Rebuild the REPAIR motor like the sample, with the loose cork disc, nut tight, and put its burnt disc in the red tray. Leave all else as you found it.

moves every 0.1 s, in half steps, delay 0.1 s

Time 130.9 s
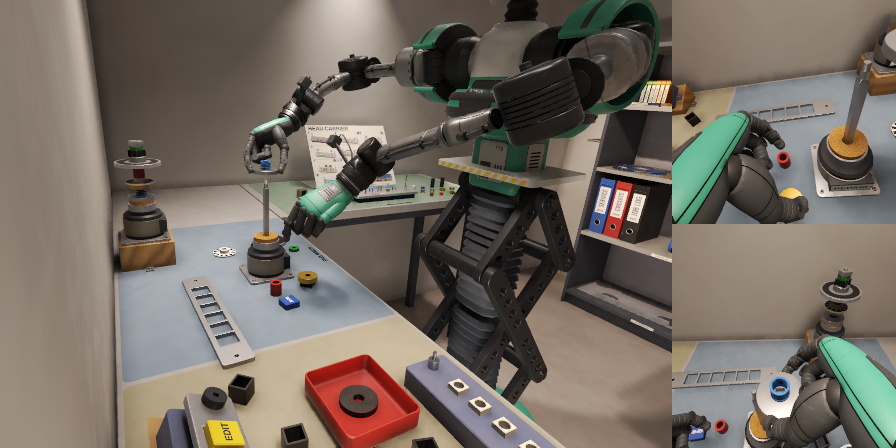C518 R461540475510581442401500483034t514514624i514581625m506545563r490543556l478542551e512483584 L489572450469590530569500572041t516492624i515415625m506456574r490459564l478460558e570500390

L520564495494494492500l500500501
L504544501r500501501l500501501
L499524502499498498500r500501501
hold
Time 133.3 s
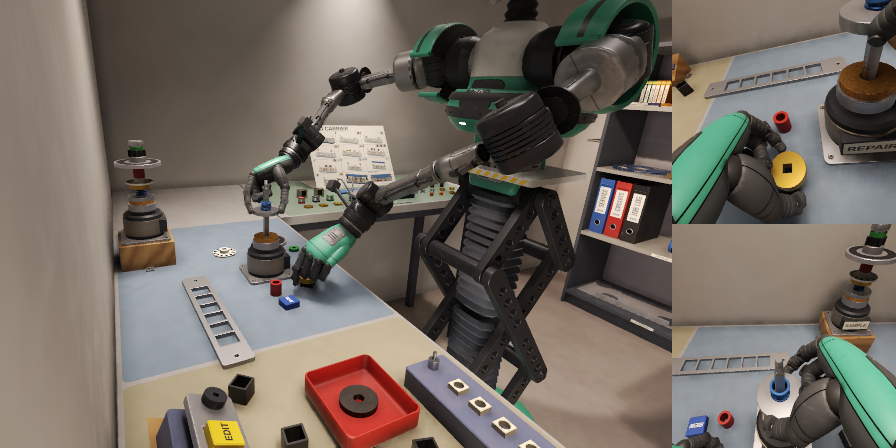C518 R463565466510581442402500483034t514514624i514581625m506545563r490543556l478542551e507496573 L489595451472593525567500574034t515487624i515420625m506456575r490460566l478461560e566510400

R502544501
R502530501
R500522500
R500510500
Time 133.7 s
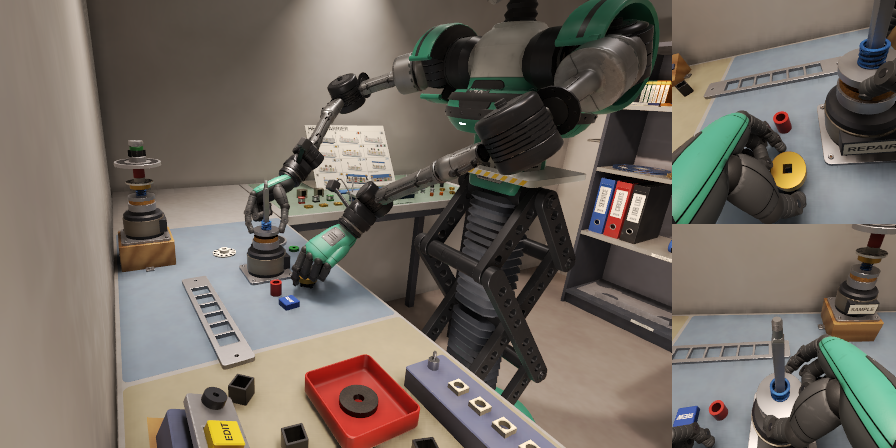C518 R463574466510581442402500483034t514514624i514581625m506545563r490543556l478542551e507499571 L489595451472593525567500574034t515487624i515420625m506456575r490460566l478461560e566510400

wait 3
Rt502519497i503481497
Rt501512500i501490501m500500501r500500501
Rt501497502i501503502m500499505r500499502l500499501
Rt501481501i500517500m500498508r500499504l500500503
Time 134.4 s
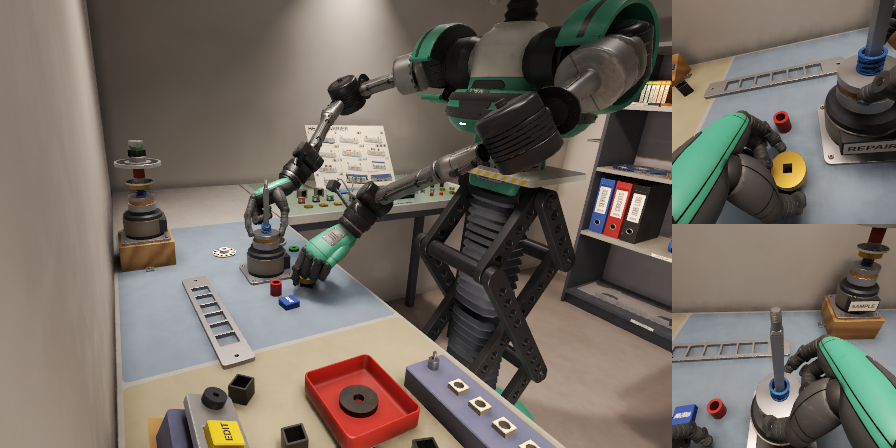C518 R463575466510581442401500483034t515514625i515582626m506545564r490543556l478542551e507500571 L489595451472593525567500574034t515487624i515420625m506456575r490460566l478461560e566510400

Rt500476499i500521498m500500507r500498508l501498506
Rt500480497m500500506r500498507l501498507
R500500500t500489497i500510497m500500504r500500504
Ri500504499r500500502
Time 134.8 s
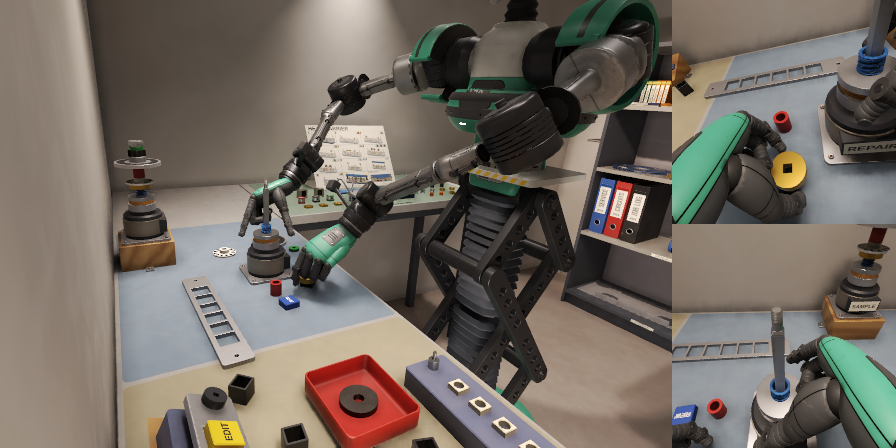C518 R463575466510581442401500483069t515490624i515603624m506544573r490541564l479539558e507500571 L489595451472593525567500574034t515487624i515420625m506456575r490460566l478461560e566510400

Rr500500502l500500501
Rl500500501
Rt500503501i501500500r500499501 Lt500499500i500501500
R498490506t500511502i500494502 Lt500495500i500505500
R498476516t500515501i500489501
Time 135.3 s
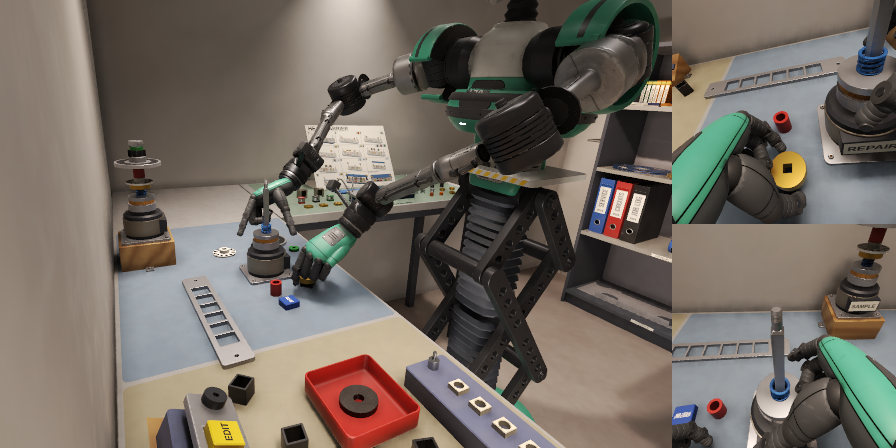C518 R463575466510581442401500483070t515489623i515605624m506543574r490540566l478539560e507500571 L489595451472593525567500574033t515486624i515420625m506456575r490460566l478461560e566510400

R486464536t500513499i499485499 Lt500495500i500505500
R469458554504502499500t500509494i500488496 Lt500496500i500505500
R445468566508504500500t500509488i500490489 Lt500496500i500505500
R428486567510504501500t501511484i501489484e501466513 Lt500498500i500503500
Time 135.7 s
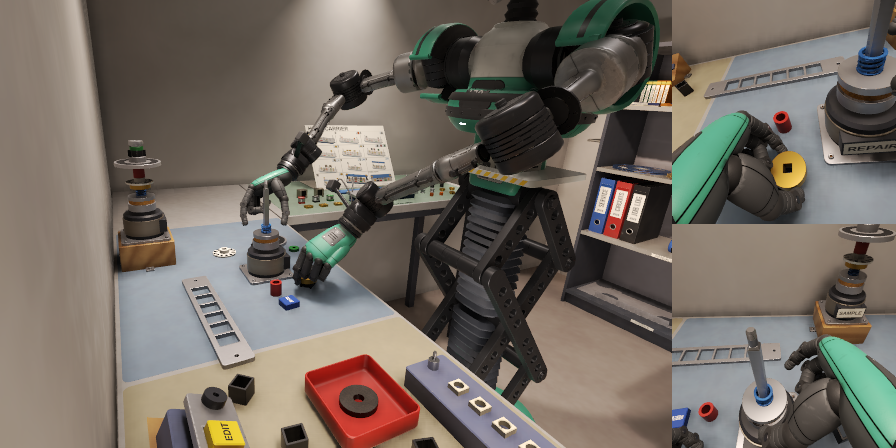C518 R460569472509582443401500484047t515505623i515589624m506543574r490540566l478539560e508495576 L489595451472593525567500574026t515482624i515425626m506457574r490460566l478461560e566510400

R415504570512506501500t501510487i501489487e492470498 Lt500493499i501508499m500500498r500500498l500500498
R411508569514506502500t501512493i501490493 Lt501487498i502513497m500500497r500500497l501500497
R416526564516508500500t500503500i500501501 Lt501486497i502514497m500500497
R425548554518508501500t500505499i501497499m500500499r500500499l500500499 Lt501484497i501515497m500500497r500500497l501499497
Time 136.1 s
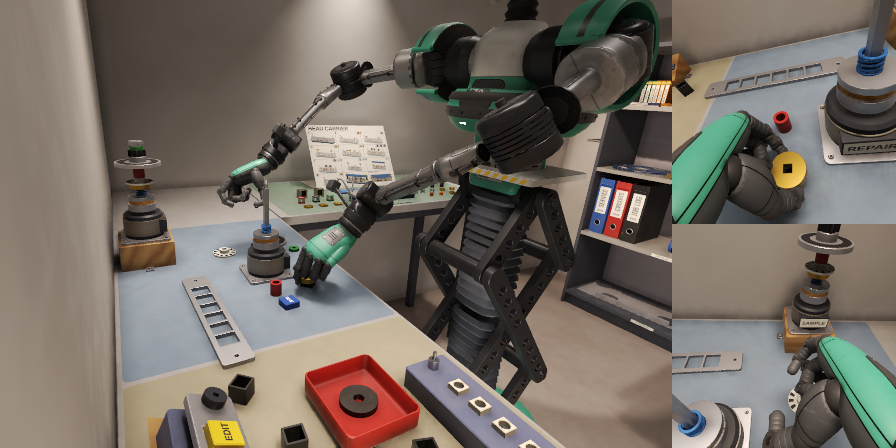C518 R443568486507586449401500487027t516518607i516575608m506543574r490540566l478539560e507489576 L489595451472593525567500574025t515481624i515427626m506457573r490460564l479461558e566509400

R446572537518508503500i501495499m500501500r500501500l501500500 L500494500m500500497r500500497
R469586516518508503500m499500500r500501500 L500484500m500500497l500500498
R489582503514508502500t500502500i500497500m500500501r500500501 L500466500m500500497r500500497l500500498
R499562496510506503500 L500446500
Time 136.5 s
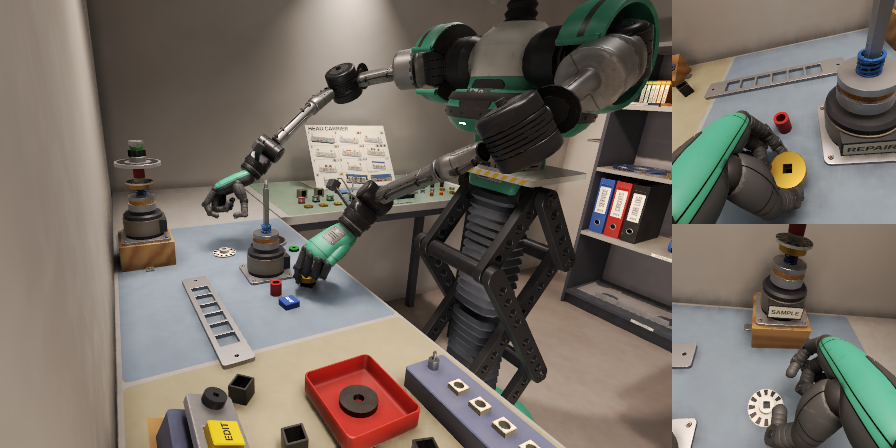C518 R431583495503592461400501493019t516523606i517570608m506544574r490541566l479539559e503495567 L489593451472593525567500574024t515481624i515427625m506456568r490460561l479460555e566508399

R503536497t501501500 L501422498m500500497r500499497l500499498
Rt500501499i500497499m500500499r500500499 L500400500
R500502500t500501500i500499500m500500499 L500388500m500500497l500499498
Ri500501500 L500386500m500499498r499499498
